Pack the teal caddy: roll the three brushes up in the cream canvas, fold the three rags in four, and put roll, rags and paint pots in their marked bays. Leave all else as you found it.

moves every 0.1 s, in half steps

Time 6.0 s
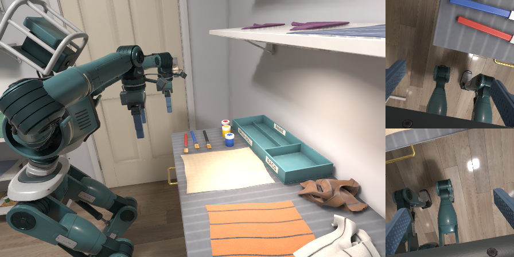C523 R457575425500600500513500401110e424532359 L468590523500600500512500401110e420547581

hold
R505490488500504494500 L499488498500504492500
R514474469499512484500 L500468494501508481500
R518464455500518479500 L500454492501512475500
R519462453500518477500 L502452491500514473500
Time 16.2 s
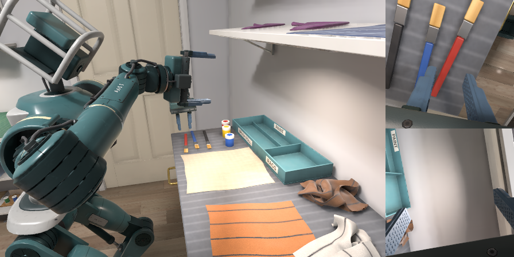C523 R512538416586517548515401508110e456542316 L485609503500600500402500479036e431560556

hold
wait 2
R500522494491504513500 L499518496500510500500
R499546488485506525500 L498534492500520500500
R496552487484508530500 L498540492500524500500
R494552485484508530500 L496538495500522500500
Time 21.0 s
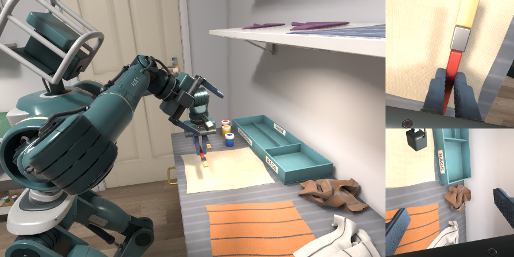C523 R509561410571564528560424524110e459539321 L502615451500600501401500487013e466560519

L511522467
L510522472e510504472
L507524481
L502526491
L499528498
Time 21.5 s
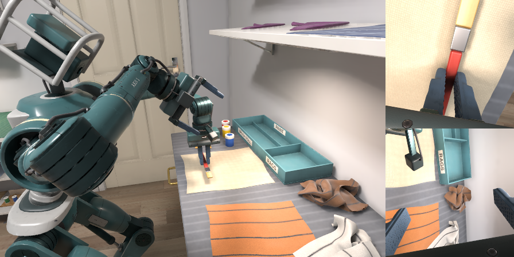C523 R509561410571565528560424524110e459539321 L504621445500600500401500487013e469563513

L499526498
L499514498
L499504498
hold
L500500500
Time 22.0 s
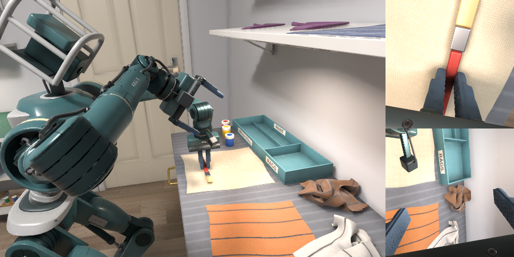C523 R509561410571564528560424524110e459539321 L504625445501600500401501487013e469565512

L500500500500500500517
hold
hold
hold
hold
hold
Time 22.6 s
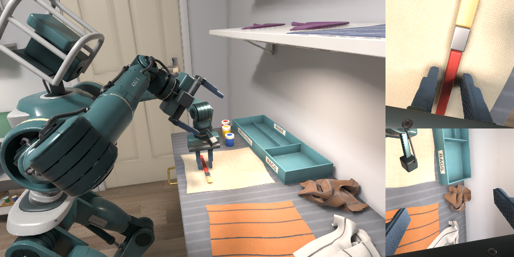C523 R509561410571564528560424524110e459539321 L504625445501600500401501487030e469565512

L501476504
L499454511500500500506
L494448537
L491456567
L488476581
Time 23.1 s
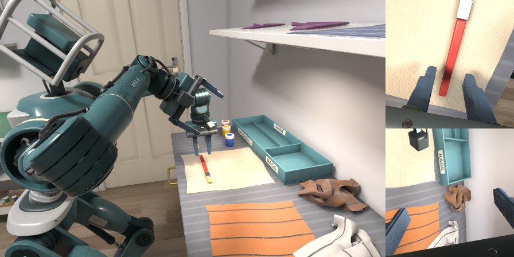C523 R509561410571564529560424524110e459539321 L502614455501600500401501487036e466560520

L489492583e464492567
L489500583
L487500583
L487502583
L486500581
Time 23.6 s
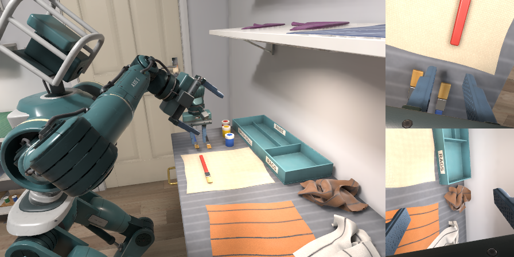C523 R509561410571564529560424524110e459539321 L499614478501600500401500487036e454561537

L486500581
L487500583e450498548
L487502583
L489504583
L488520581
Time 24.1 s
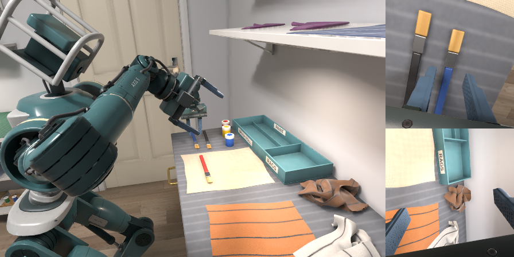C523 R509561410571564529560424524110e459539321 L496615501501600500401500487036e440562551

L488534572
L492538544
L498532515
L501530502
L501528502
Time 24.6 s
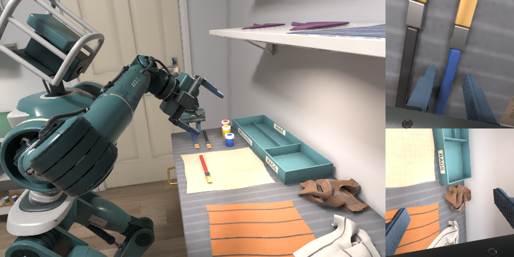C523 R509561410571564528560424524110e459539321 L495624509500600500401500487036e434566555

hold
L500504500
hold
hold
L500500500500500500495
hold
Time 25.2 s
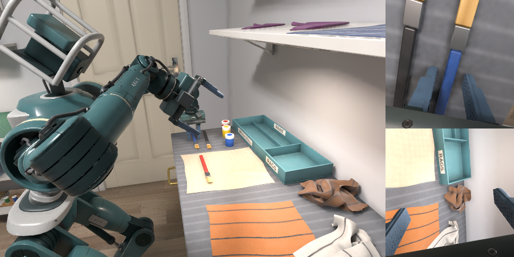C523 R509561410571564528560424524110e459539321 L495625509500600500401500487031e434567555

hold
L500500500500500500495
hold
L500500500500500500495
hold
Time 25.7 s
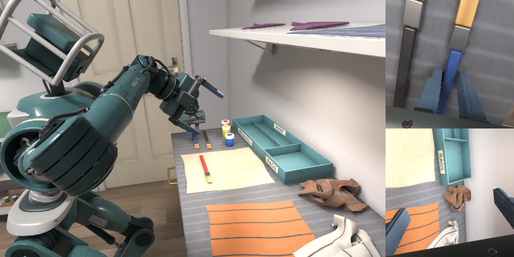C523 R509561410571564528560424524110e459539321 L495625509500600500401500487021e434567555

L500500500500500500495
hold
L500500500500500500495
hold
L500500500500500500496
hold
L500500500500500500496
hold
L500500500500500500505
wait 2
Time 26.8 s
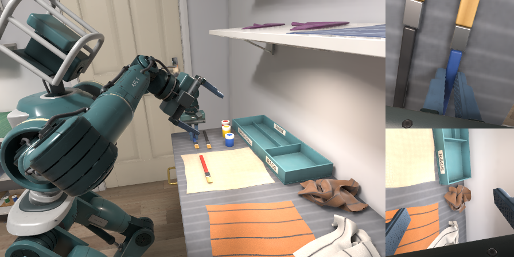C523 R509561410571564528560424524110e459539321 L495625509500600500401500487013e434567555

L501488498
L501476496
L501470496
L503468489e505480496
L510464462
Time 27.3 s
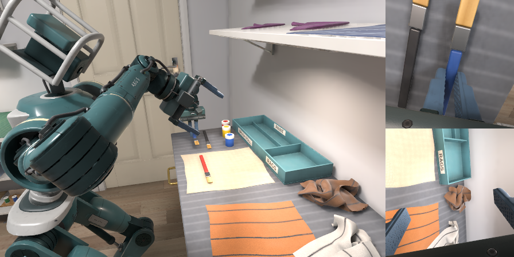C523 R509561410571564528560424524110e459539321 L495619507500600500401500487013e435564555

L517460432
L520474419
L517492418
L515500418
L518500420e548492452
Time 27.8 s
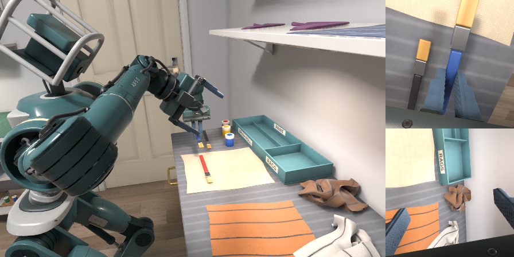C523 R509561410571565528560424524110e459539321 L499614487500600500401500487013e449561543

L519500417
L517500418
L517500418
L518500420
L517500418
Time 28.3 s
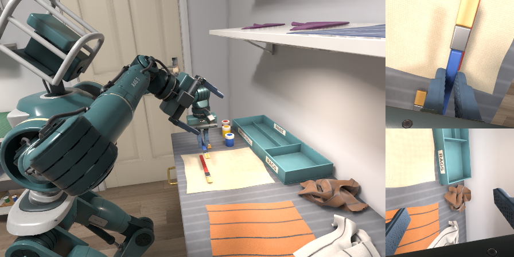C523 R509561410571565528560424524110e459539321 L504614464500600500401500487013e462560527

L518502420e534494432
L517514424
L516526433
L509530460498500501500
L504524486
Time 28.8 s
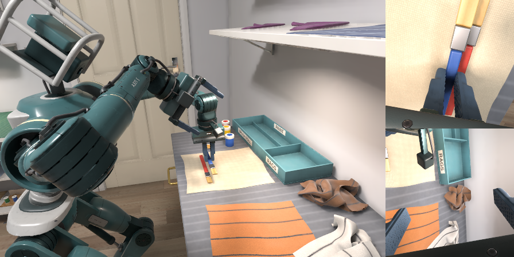C523 R509561410571565528560424524110e459539321 L508618446500600500401500487013e469562511

L501522498
L499520498
L499514498
hold
hold
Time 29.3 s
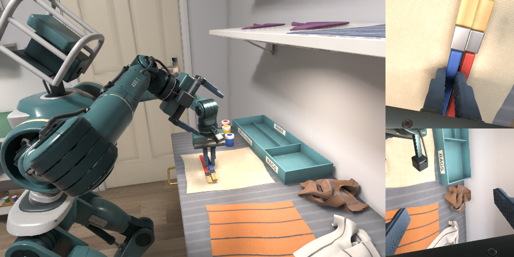C523 R509561410571564528560424524110e459539321 L508623445500600500401500487013e469565511

hold
hold
L500502500500500500513
hold
L500502500
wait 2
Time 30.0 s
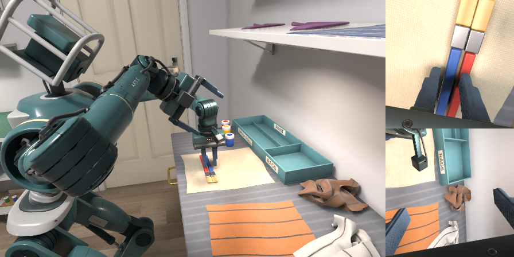C523 R509561410571564528560424524110e459539321 L508623445500600500401500487026e469565511

hold
L499478504
L500458513500500500510e495470512
L501456539e488468531
L501466568e480482552
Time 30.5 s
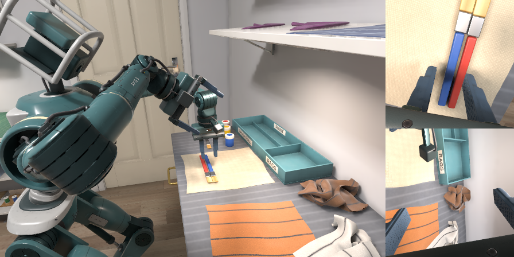C523 R509561410571564528560423524110e459538321 L508615451500600500401500487036e468560514

L501482589
L502492598500502500500
L500500600502504499500
L500502600502504499500
L500502600e456498561
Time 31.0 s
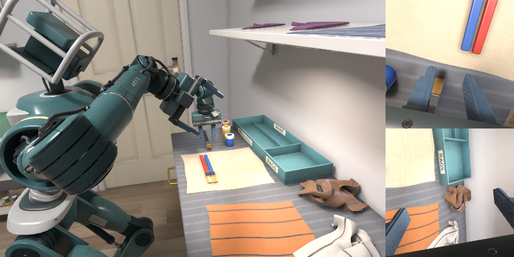C523 R509561410571564529560424524110e459538321 L509614475501600500401501490036e458561533

L500500600500502500500
L500500600500504500500
L502504598501504502500
L501520587
L499536573
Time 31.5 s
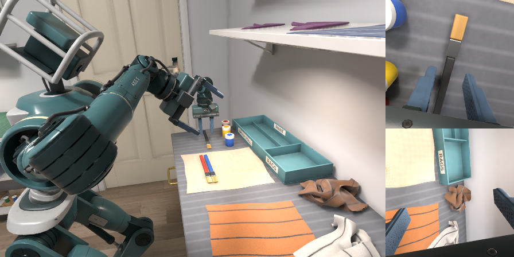C523 R509561410571564529560424524110e459538321 L509617504500600499400500492036e447562546

L498538544502500499500
L498532515
L500530500e501504498
L500526500
L500514500
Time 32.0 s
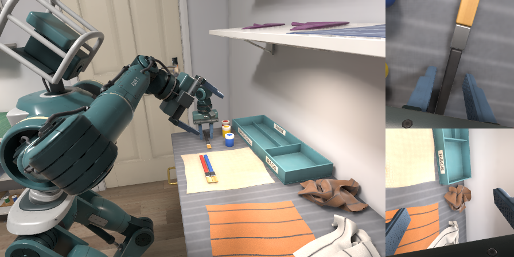C523 R509561410571565528560424524110e459539321 L509625508500600500400500492036e444565548

L500506500
hold
hold
L500500500500500500495
hold
hold
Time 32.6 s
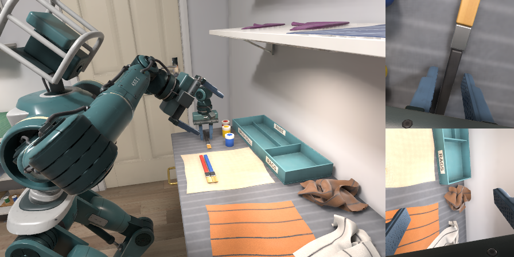C523 R509561410571564528560424524110e459538321 L509625508500600500400500492032e444566548

L500500500500500500495
hold
L500498500500500500495
hold
L500500500500500500495
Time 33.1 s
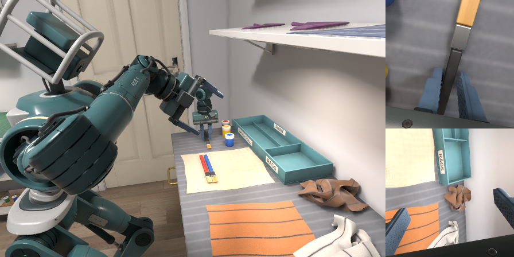C523 R509561410571564528560424524110e459538321 L509625507500600500400500492021e444565548

hold
L500500500500500500495
hold
L500500500500500500496
hold
L500500500500500500496
hold
L500500500500500500505
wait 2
L499488498
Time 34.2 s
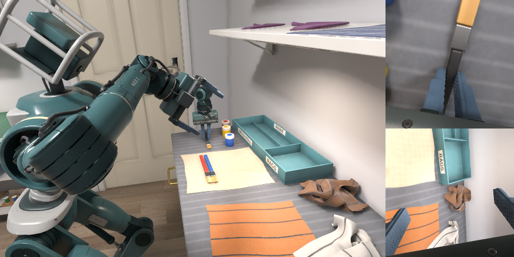C523 R509561410571564528560424524110e459539321 L509625508500600500400500492013e444566548

L499474496
L499468496
L497468490
L497460463
L496452430
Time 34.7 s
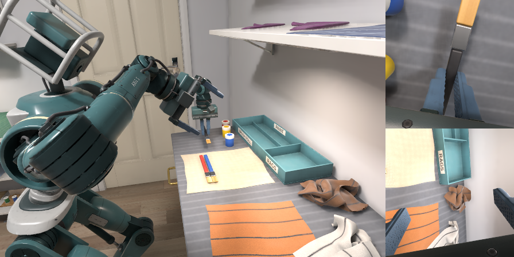C523 R509561410571564528560424524110e459539321 L508618505500600500400500492013e445563547

L495468412500498500500e534480467
L494490404e540488459
L498500401498498501500e544494452
L497500399498496501500
L497500399
